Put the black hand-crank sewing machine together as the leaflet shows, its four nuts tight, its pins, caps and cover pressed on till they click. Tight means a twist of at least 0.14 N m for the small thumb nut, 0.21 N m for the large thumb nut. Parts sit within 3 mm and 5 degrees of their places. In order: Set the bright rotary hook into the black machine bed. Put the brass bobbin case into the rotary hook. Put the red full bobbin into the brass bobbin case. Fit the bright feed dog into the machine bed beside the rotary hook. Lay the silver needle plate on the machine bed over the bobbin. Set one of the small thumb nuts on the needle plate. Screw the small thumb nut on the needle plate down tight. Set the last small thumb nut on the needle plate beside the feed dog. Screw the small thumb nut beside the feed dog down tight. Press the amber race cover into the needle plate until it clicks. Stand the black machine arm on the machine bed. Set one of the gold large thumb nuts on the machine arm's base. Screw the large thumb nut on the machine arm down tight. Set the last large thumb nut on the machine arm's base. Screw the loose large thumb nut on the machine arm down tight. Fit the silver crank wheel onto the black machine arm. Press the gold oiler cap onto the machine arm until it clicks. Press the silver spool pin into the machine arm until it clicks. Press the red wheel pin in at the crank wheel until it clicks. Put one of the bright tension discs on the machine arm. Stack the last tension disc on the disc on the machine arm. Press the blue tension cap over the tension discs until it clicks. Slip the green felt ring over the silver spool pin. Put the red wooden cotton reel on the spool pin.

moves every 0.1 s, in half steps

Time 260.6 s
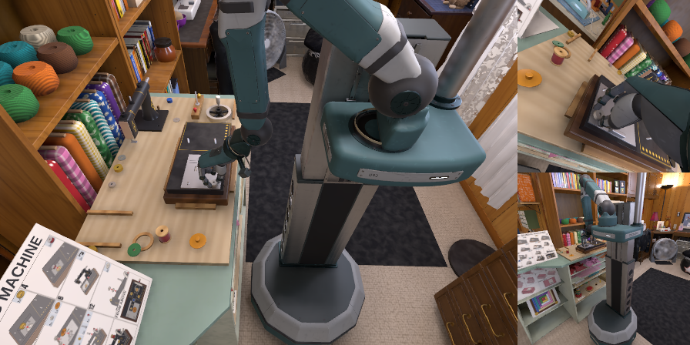C549 R471661384497600501402497521000t504538624i526558625m506544571e500521384

Rt513510497
Rt513511496i495490495
Rt513512495i495489495
Ri495488495
Rt512514495i495487495
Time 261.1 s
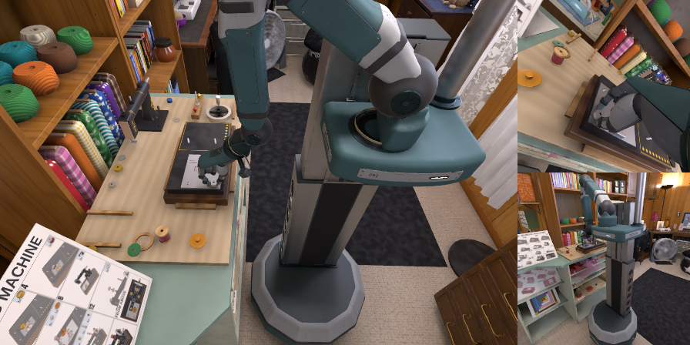C549 R471661384497600501402497521004t509534624i521562625m506544571e500521384

Rt511515494
hold
Rt504498500i498502500
Rt502495500i499505500
Rt499495500
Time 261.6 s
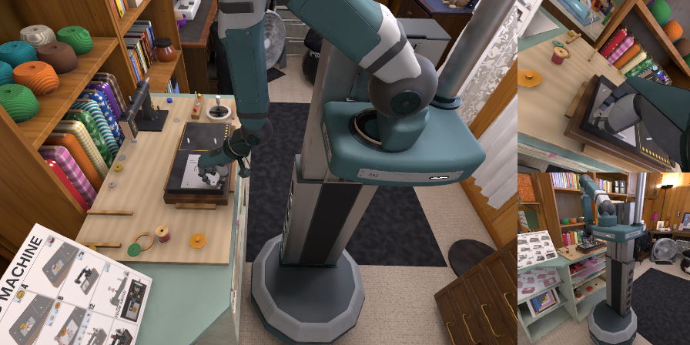C549 R471661384497600501402497521009t516531624i515565625m506544571e500521384

Rt494497500i504503500
Rt488502500i510499500
Rt486506500i514495500
Rt489508500i510493500
Rt498510500i503491499
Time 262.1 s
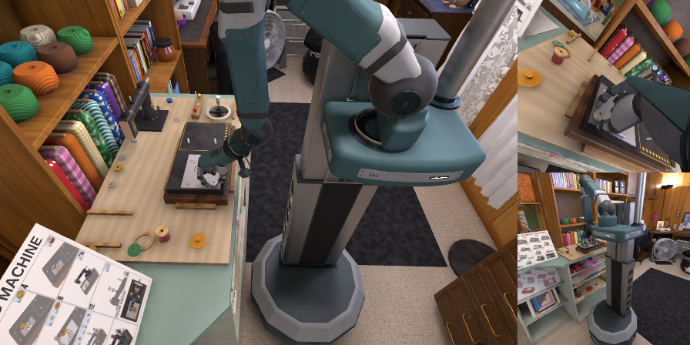C549 R471661384497600501402497521006t502533624i529564625m506544571e500521384

Rt507513498i496487497
Rt512515497i493485495
Rt513509498i494489496
hold
Rt512509498i495490496
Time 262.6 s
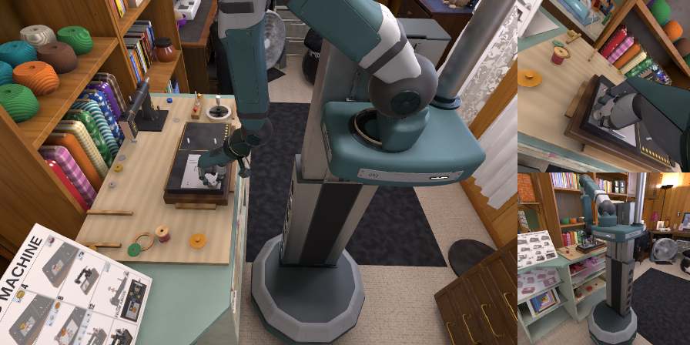C549 R471661384497600501402497521000t504537624i526559625m506544571e500521385

Rt513511497
Rt513512496i495489495
Rt513513495i495488495
Rt513514495i495487495
Rt512515494i496486495
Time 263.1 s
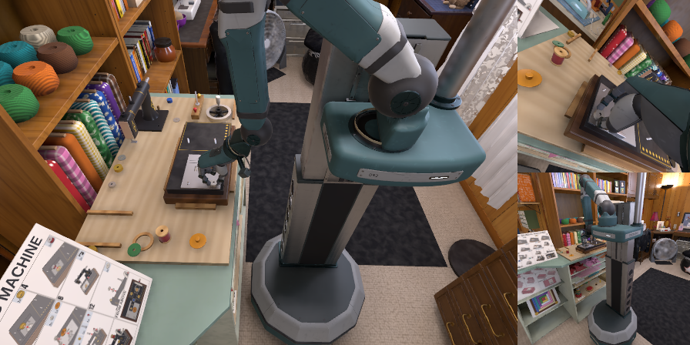C549 R471661384497600501402497521004t508534624i520562625m506544571e500521384

Rt511516494
Rt505499500i498501500
Rt503496500i499504500
Rt501495500i499505500
Rt497497499i503503499
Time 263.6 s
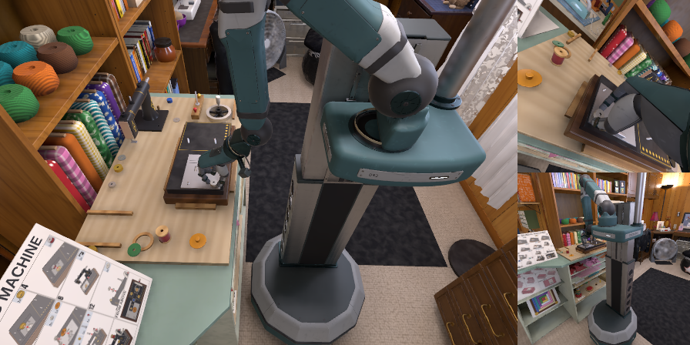C549 R471661384497600501402497521010t516530624i515566625m506544571e500521384

Rt490500500i508500500
Rt486504500i513496500
Rt486507500i512493500
Rt494509499i507492499
Rt503512499i498489498
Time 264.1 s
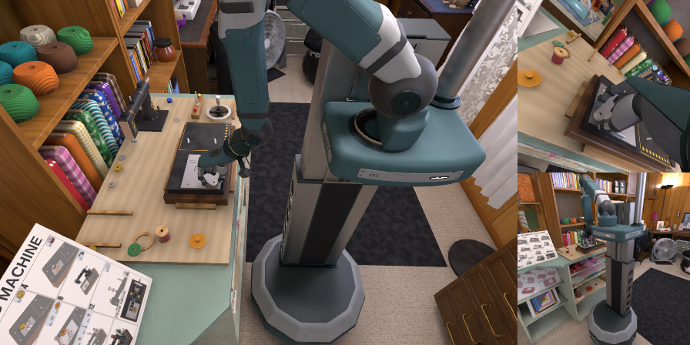C549 R471661384497600501402497521004t501534624i529561625m506544571e500521384

Rt511514498i494486496
Rt514510499i494489497
hold
Rt512509498i494490496
Rt512510497
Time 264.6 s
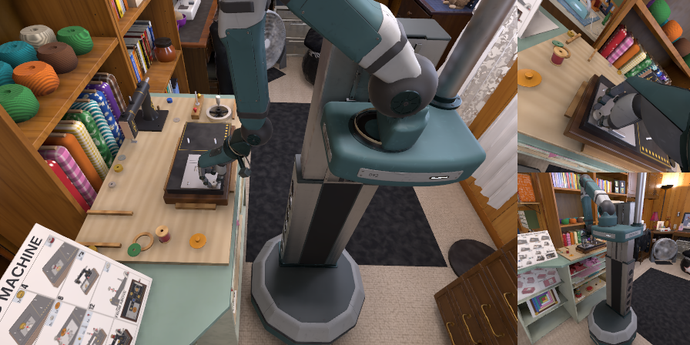C549 R471661384497600501402497521000t505537625i527559625m506544571e500521385

Rt512511496i494489495
Rt513513495i495488494
Ri495487494
Rt512515494
Ri498486495
